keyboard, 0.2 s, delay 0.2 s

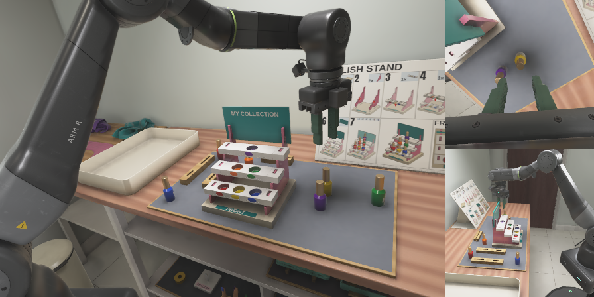R 196 267 574, 0 100 0, 88 0 48, 36. Base. Camera 436, -7 41 91, 99 16 0

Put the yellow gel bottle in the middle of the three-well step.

> f17
